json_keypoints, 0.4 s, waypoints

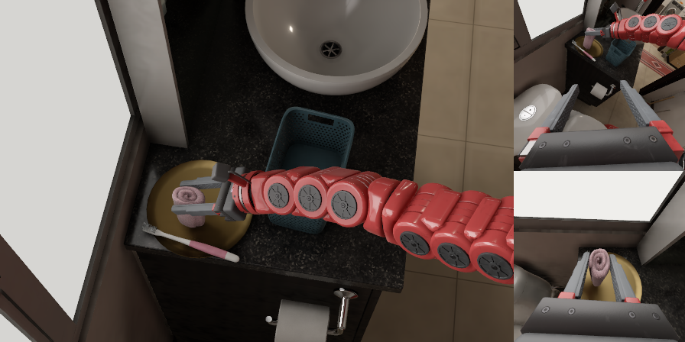R 795 -382 115, 81 -8 -58, -10 -100 0, 36. L 617 -15 261, 15 -81 -57, -79 -44 41, 80. Camera 559 140 1344, 9 -43 -90, -99 -17 -2
{"right": {"points": [697.8, -373.1, 184.1, 798.0, -354.2, 114.8, 792.6, -410.3, 114.6]}, "left": {"points": [598.3, 81.3, 329.6, 577.0, -37.7, 281.7, 656.5, 6.8, 240.4]}}

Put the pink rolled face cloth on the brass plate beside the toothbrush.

{"right": {"points": [696.7, -376.2, 173.5, 796.0, -360.4, 103.0, 790.4, -412.9, 103.1]}, "left": {"points": [598.9, 81.2, 330.0, 577.5, -37.8, 282.3, 657.0, 6.5, 240.9]}}
